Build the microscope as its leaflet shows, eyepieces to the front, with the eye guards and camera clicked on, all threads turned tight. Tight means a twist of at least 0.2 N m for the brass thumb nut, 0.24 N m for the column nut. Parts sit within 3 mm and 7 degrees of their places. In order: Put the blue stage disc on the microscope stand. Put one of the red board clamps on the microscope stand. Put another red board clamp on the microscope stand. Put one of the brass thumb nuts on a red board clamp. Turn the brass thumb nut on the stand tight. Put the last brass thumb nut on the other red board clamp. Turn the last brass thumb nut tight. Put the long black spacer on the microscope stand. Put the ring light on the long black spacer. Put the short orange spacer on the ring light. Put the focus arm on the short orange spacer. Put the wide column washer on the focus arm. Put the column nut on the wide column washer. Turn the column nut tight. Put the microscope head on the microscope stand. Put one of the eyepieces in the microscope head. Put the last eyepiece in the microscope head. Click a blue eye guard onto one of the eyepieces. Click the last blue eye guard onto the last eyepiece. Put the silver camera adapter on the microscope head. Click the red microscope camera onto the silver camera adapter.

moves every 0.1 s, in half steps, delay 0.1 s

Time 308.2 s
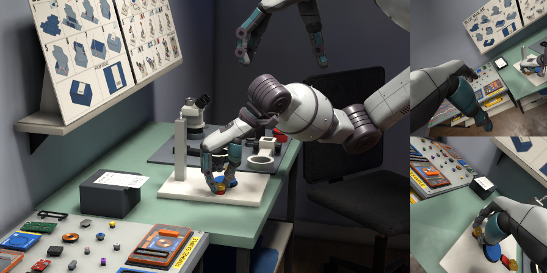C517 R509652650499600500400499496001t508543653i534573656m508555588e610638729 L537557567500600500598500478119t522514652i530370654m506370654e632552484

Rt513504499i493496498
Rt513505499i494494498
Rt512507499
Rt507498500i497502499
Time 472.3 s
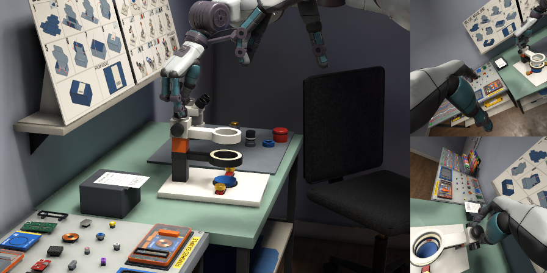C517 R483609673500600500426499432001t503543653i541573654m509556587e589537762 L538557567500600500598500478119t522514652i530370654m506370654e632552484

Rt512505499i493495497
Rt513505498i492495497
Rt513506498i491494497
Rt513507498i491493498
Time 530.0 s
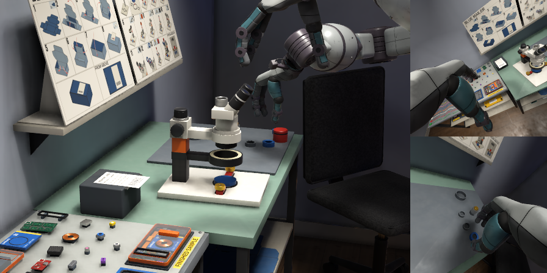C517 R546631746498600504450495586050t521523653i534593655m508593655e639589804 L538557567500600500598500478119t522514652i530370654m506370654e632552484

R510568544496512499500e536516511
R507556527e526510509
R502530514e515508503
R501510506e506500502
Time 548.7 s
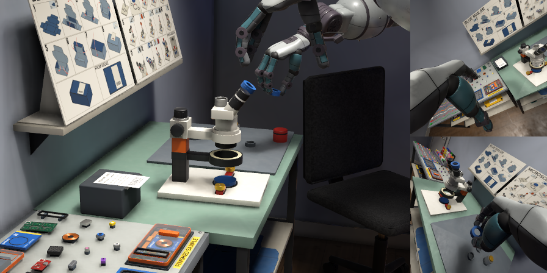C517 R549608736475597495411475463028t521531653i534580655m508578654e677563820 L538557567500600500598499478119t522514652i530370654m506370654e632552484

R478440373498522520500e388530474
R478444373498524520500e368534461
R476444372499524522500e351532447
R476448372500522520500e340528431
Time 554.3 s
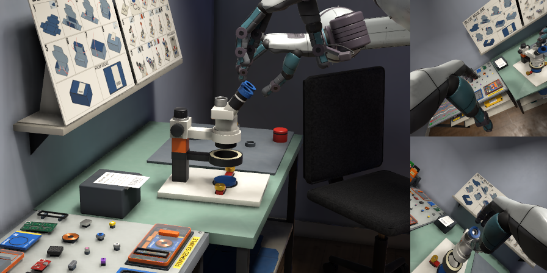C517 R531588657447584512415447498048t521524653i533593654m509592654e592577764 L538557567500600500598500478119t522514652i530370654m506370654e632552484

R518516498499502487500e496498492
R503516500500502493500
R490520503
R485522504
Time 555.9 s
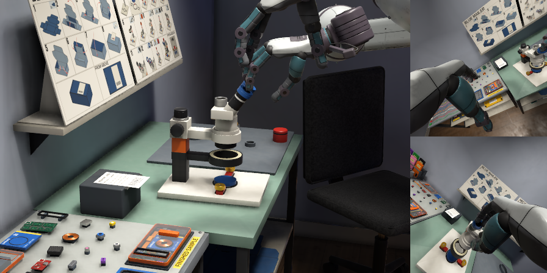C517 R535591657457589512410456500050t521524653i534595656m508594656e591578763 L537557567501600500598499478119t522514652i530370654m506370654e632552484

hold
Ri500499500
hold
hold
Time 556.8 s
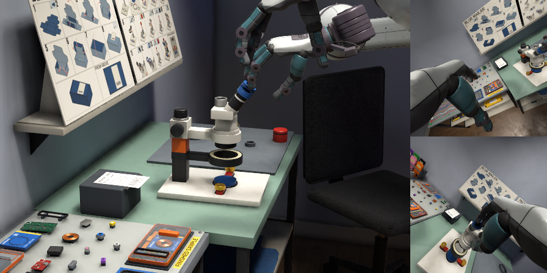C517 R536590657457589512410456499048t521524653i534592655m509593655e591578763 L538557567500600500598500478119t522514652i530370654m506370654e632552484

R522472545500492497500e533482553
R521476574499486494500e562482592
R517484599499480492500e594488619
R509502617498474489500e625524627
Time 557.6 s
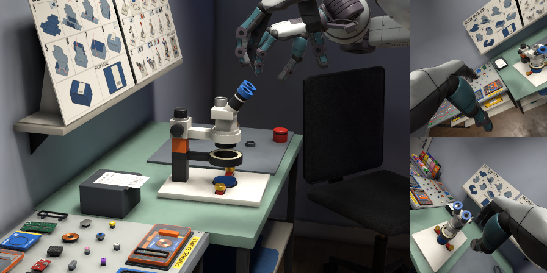C517 R541587689464593501409465476048t521524653i534592655m509593655e625579798 L538557567500600500598500478119t522514652i530370654m506370654e632552484

R475552635500456483500
R471556632500456483500
R469560628503456482500
R467562624504456484500
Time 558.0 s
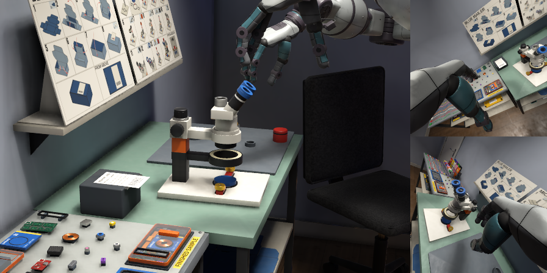C517 R537597715476597494417476449048t521524653i534592655m509593655e650574812 L538557567500600500598500478119t522514652i530370654m506370654e632552484

R467566621506458485500
R468568620508458486500
R467572617509458487500e471516486
R467574614511460488500e457516481
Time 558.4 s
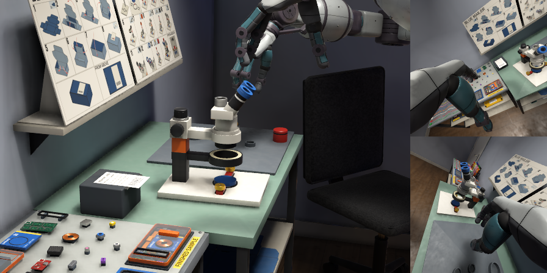C517 R531611740489599492434487426048t521524653i534592655m509593655e653576813 L538557567500600500598500478119t522514652i530370654m506370654e632552484

R467578611513464489500e450518477
R471578602511470491500e452522475
R475572590509476494500e455514477
R480566572508484496500e462514480
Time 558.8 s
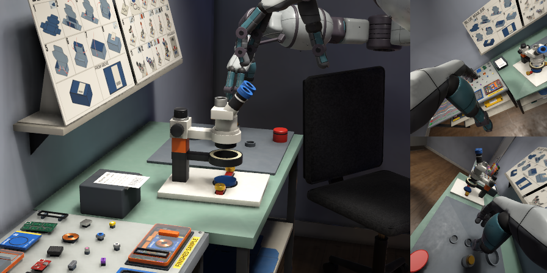C517 R525626763497600496455496411048t521524653i534592655m509593655e644580808 L537557567500600500598500478119t522514652i530370654m506370654e632552484

R485556551507492497500
R492542531
R497522515
hold
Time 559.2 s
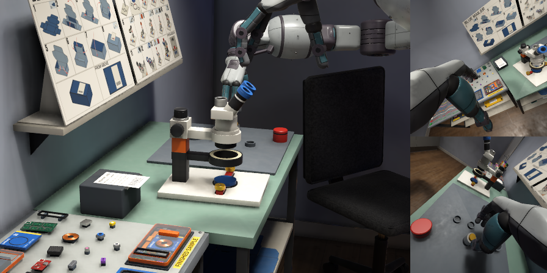C517 R522638775500600499462499408048t521524653i534592655m509593655e639583805 L537557567500600500598500478119t522514652i530370654m506370654e632552484

hold
hold
R502514501500498500500
R502530504
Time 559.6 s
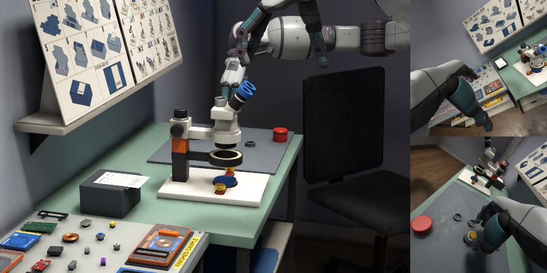C517 R522638776500600500462500408048t521524653i534592655m509593655e639583805 L538557567500600500598500478119t522514652i530370654m506370654e632552484

R502542501
R500542500
R500536500
R500526500
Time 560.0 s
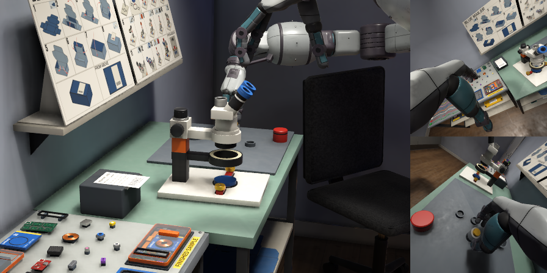C517 R523645776500600500463500407048t521524653i534592655m509593655e639586804 L538557567500600500598500478119t522514652i530370654m506370654e632552484

R500514500
hold
R500500500
hold
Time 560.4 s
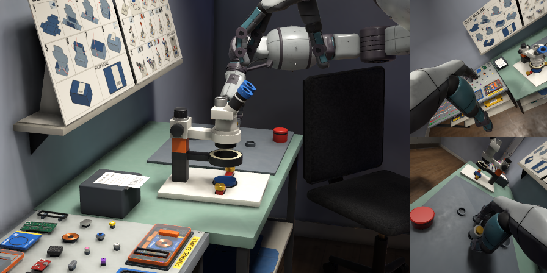C517 R523649776500600500463500407048t521524653i534592655m509593655e639588804 L538557567500600500598500478119t522514652i530370654m506370654e632552484

Rt500502500i500498500m500498500
Rt500505500i500495500m500494500
Ri500495500
Rt500504500i500495500m500494500
Rt500504500i500495500m500494500
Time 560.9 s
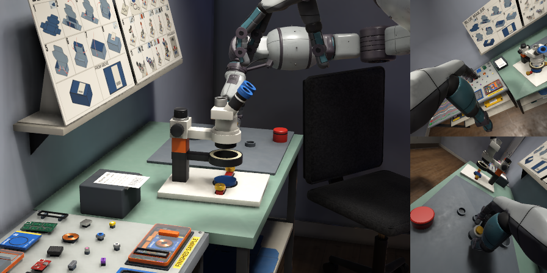C517 R523649776500600500463500407039t522528653i534587655m509587655e639588804 L538557567500600500598500478119t522514652i530370654m506370654e632552484

Rt500504500i500495500m500494500
Rt500504500i500495500m500494500
Rt500505500i500494500m500494500
Rt499500500i500494500m500499500
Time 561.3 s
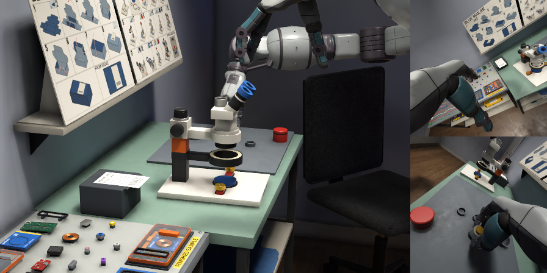C517 R523649776500600500463500407029t522531653i534581655m509580655e639588804 L538557567500600500598500478119t522514652i530370654m506370654e632552484

Rt500504499i500498499m500498499
Rt501511497i499497498m499496497
Rt501514497i499496499m499494498
Ri499495499
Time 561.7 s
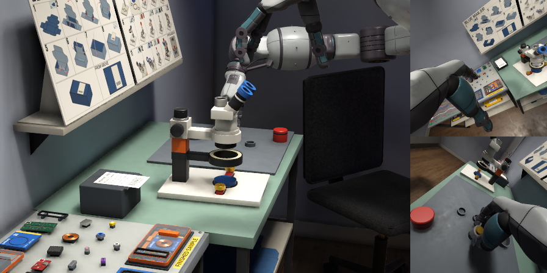C517 R523649776500600500463500407026t522533653i534580654m509579654e639588804 L538557567500600500598500478119t522514652i530370654m506370654e632552484

Ri499494498m500494498
Ri499493498
Rt501512497
Rm500494498
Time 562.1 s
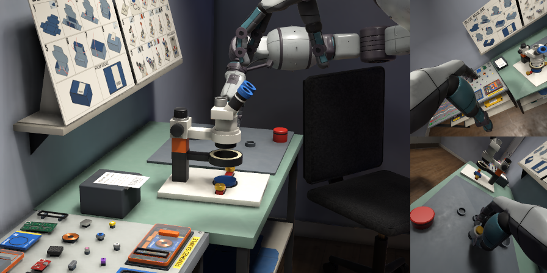C517 R523649776500600500463500407026t522533653i534580655m509579654e639588804 L538557567500600500598500478119t522514652i530370654m506370654e632552484

R500498500t501513497
R500484500
R498466496t501514497i499493498m500493497e498480506
R497446480
R495436462
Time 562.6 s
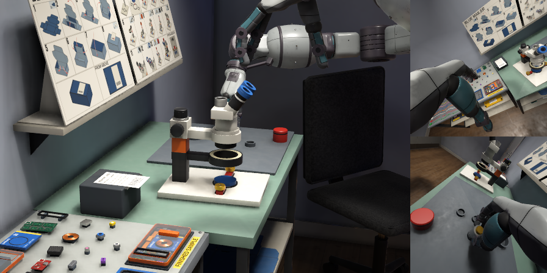C517 R523647776500600500463500407025t522533653i534580655m509579655e639587804 L537557567500600500598500478119t522514652i530370654m506370654e632552484

R492428435t501516496i499492498m499492497
R489422413500498500500
R486418396e468474489
R485416388500496500500e462472485
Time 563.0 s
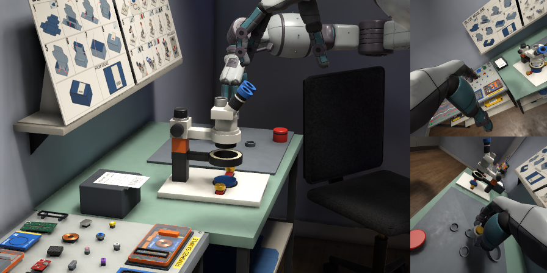C517 R521632764499600500463500407025t522533653i534580655m509578654e637582804 L538557567500600500598500478119t522514652i530370654m506370654e632552484

R485416383e457472481
R487420382498498499500e449476475
R485420383498498499500e447476471
R485420381498496499500e441476465
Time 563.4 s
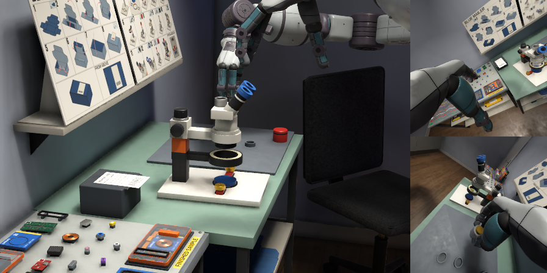C517 R518615741500600500465500406025t522533653i534580655m509578654e628577800 L538557567501600500598499478119t522514652i530370654m506370654e632552484

R484424378e438472460
R484426378499496502500e437474454
R484428378e435470450
R484430375e434470445
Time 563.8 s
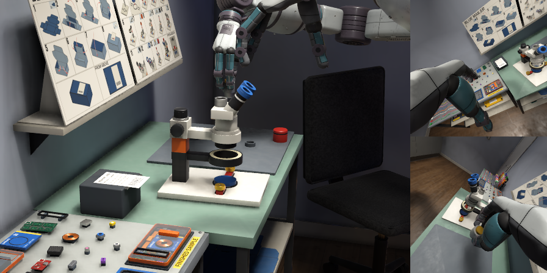C517 R515599716500600500467500406025t522533653i534580655m509578654e615571792 L537557567500600500598499478119t522514652i530370654m506370654e632552484

R484434372500498500500e431466438
R484438372500496500500e434464435
R484450378
R486460386499498502500
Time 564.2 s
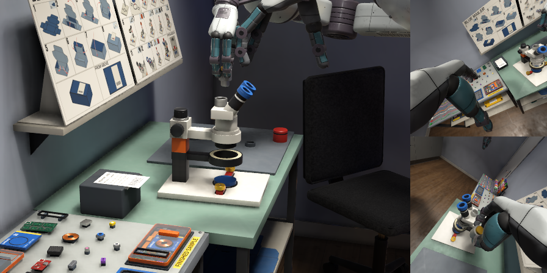C517 R512586690500600500469500405025t522533653i534580655m509578654e601564780 L538557567500600500598499478119t522514652i530370654m506370654e632552484

R489480403
R492504423e470498456
R494528454e485508477
R495538479
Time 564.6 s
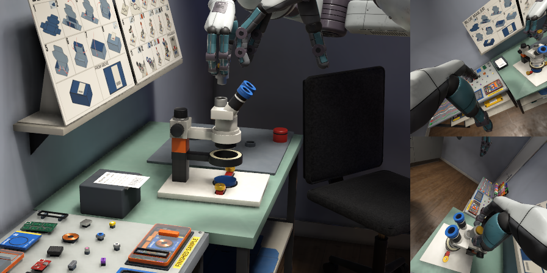C517 R509581669500600500470500405025t522533653i534580655m509578654e592561767 L538557567501600500598499478119t522514652i530370654m506370654e632552484

R501532496
R500510500
hold
hold
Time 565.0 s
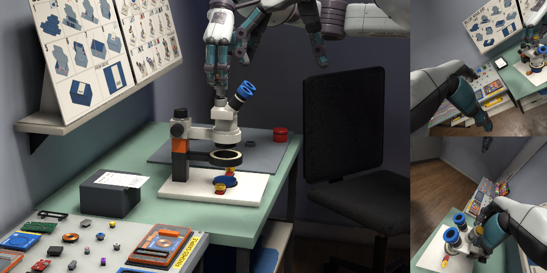C517 R509587667500600500469500405025t522533653i534580655m509578654e591564766 L537557567500600500598499478119t522514652i530370654m506370654e632552484

R500500500
R502504501
R502508504
R502512504
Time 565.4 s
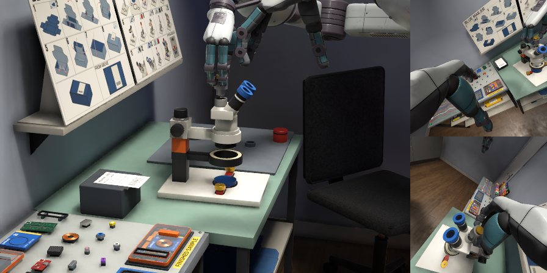C517 R509587667499600500470499405025t522533653i534580655m509578654e591564767 L538557567500600500598500478119t522514652i530370654m506370654e632552484

R502512501
R501512498
R500512500
R500512500
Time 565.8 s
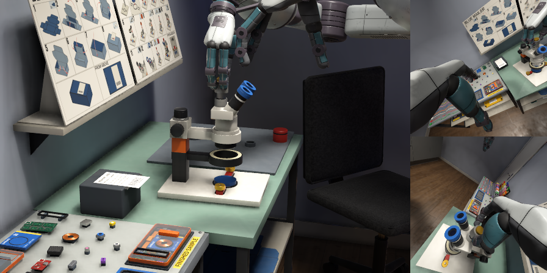C517 R509589667499600500470499405025t522533653i534580655m509578654e592565767 L538557567500600500598500478119t522514652i530370654m506370654e632552484

R500512500
R500512500
R500512500
R500510500
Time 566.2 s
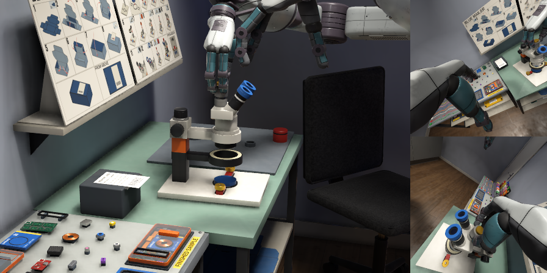C517 R509592667499600500470500405025t522533653i534580655m509578654e592567767 L537557567500600500598500478119t522514652i530370654m506370654e632552484

hold
hold
hold
Rt500508498i499496499m500497499
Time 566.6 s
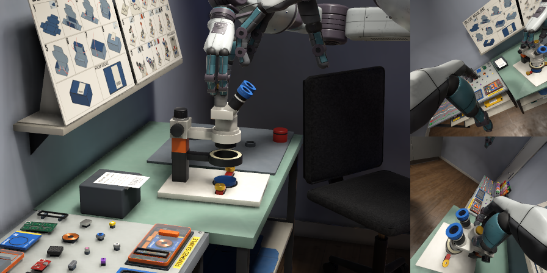C517 R509593667499600500470500405025t522533653i534580655m509578654e592568767 L538557567500600500598500478119t522514652i530370654m506370654e632552484

R500498500t501500500i500499500m500499500
R500496500t500499500i500501500m500501500
R500492500
R500484500t500500499i500501500m500501500
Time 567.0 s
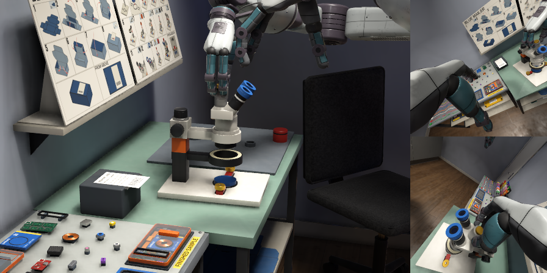C517 R509593667499600500470500405028t522531653i534581655m509579655e592568767 L538557567500600500598500478119t522514652i530370654m506370654e632552484

R500472500t500499500i500501500m500501500
R502456504t500496500i500506500m500505500e499472502
R506444512t500492500i500509500m500511500e503466507
R516446536500502500500t500490500i500511500m500513500e516472526
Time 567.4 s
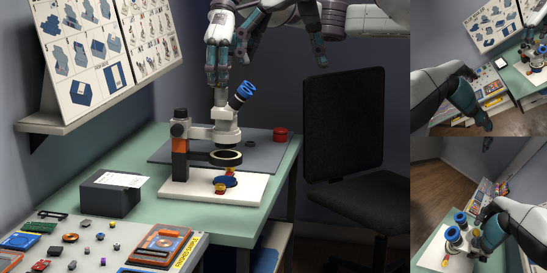C517 R509586668499600500470499405035t522529653i534585655m509583655e592565767 L537557567500600500598500478119t522514652i530370654m506370654e632552484

R526458560t500490500i500511500m500512500e532484545
R538482591500504500500m500508500e549500565
R546500607500506500500t500497500e566508580
R552526616500508497500e580520587
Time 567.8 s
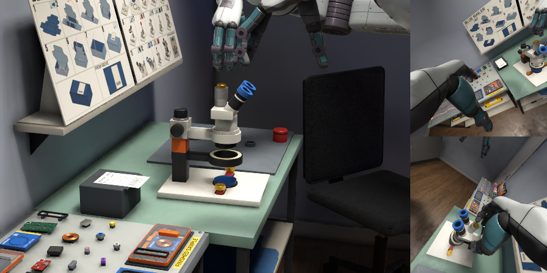C517 R515579681499600500467499405059t522518653i534597655m509597655e598561775 L537557567500600500598500478119t522514652i530370654m506370654e632551484

R553538617500508497500e588524586
R555546616501508498500e595528581
R554556613501508498500e598528576
R553560612501508498500e599524569
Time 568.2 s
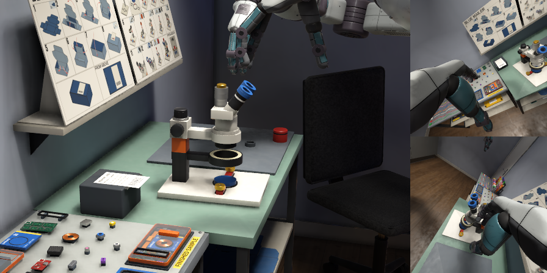C517 R526587705499600500462499408060t522518653i534598655m509598655e615566793 L537557567500600500598500478119t522514652i530370654m506370654e632552484

R552568609500508497500e603528562
R552568606498508499500e603522555
R550572605500510500500e603518549
R551576603501510498500e600516542
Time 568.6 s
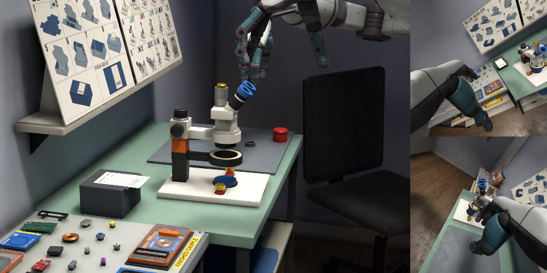C517 R537600727499600499457499410060t522518653i534598655m509598655e636571806 L537557567500600500598500478119t522514652i530370654m506370654e632551484

R551578601501508498500e598512536
R549580599501508498500e594506531
R549586597500508500500e590506525
R547586593500508500500e584504521
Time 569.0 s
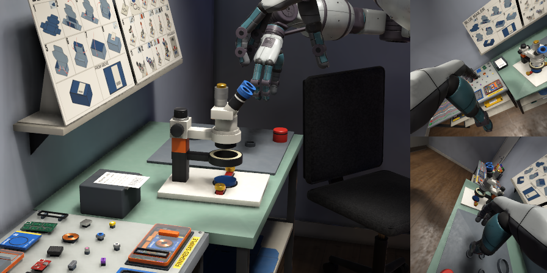C517 R547617748499600500451500413060t522518653i534598655m509598655e657573814 L538557567500600500598500478119t522514652i530370654m506370654e632552484

R544586586500506500500e577502516
R539582575501504498500e559502510
R533574561501504498500
R522562541
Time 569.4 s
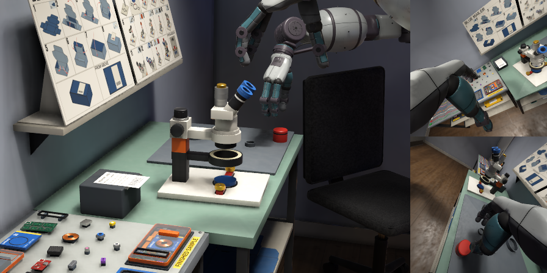C517 R556634765500600500448500415060t522518653i534598655m509598655e672574818 L538557567500600500598500478119t522514652i530370654m506370654e632552484

R515552528
R508532513500500500500
hold
hold
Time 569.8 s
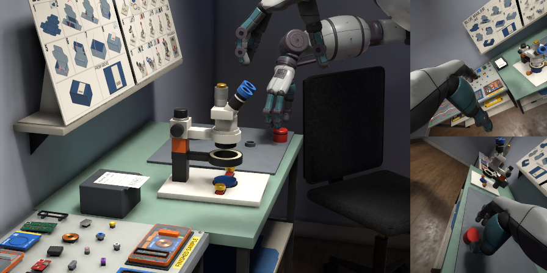C517 R558643770500600500447500415060t522518653i534598655m509598655e677575818 L537557567500600500598500478119t522514652i530370654m506370654e632552484

hold
hold
R500512500
R500526503500498500500
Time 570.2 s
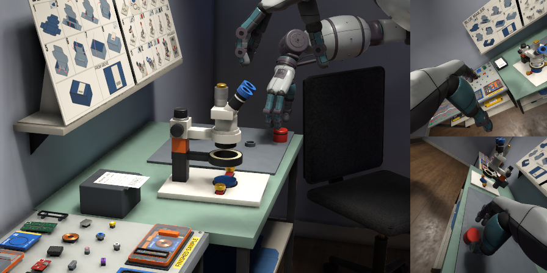C517 R558643770500600500447500415060t522518653i534598655m509598655e677575818 L538557567500600500598500478119t522514652i530370654m506370654e632552484

R500536503
R499536502
R501532498
R501524498
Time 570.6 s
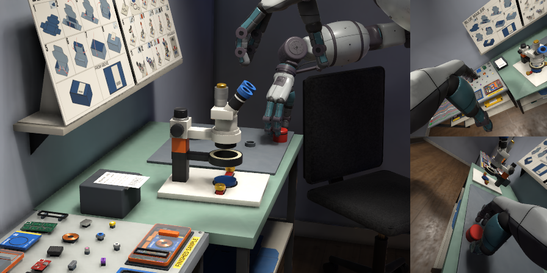C517 R558650770500600500447500415060t522518653i534598655m509598655e676577818 L538557567500600500598500478119t522514652i530370654m506370654e632552484

R500512500
hold
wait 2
Rt500505500i500496500m500496500
Rt500506500i500495500m500495500
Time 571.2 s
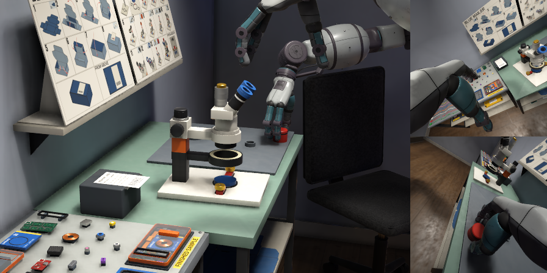C517 R559652770500600500447500415059t522518653i534597655m509598655e676579818 L538557567500600500598500478119t522514652i530370654m506370654e632552484

Rt500506500i500494500m500495500
Rt500504500i500494500m500495500
Rt500503500i500494500m500495500
Rt500503500i500494500m500495500
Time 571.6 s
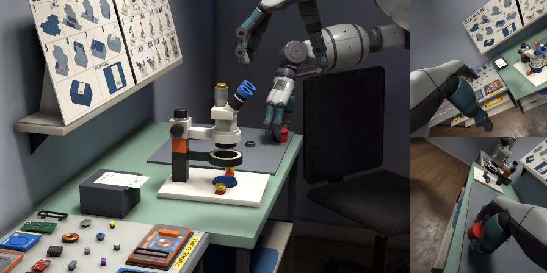C517 R559652770500600500447500415045t522524653i534590655m509591655e676579818 L538557567500600500598500478119t522514652i530370654m506370654e632552484

Rt500504500i500494500m500495500
Rt500499500i499499500m500495500
Rm500495500
Rt500501500i499497500m500499500
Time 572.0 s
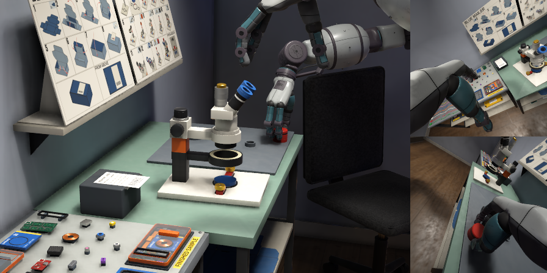C517 R559652770500600500447500415041t521524653i534586655m509585655e676578818 L538557567500600500598500478119t522514652i530370654m506370654e632552484

Rt500511499i500493499m500497499
Rt501519497i499490498m500494498
Rt501519496m500493497
Rt502520496i499489497m500491497
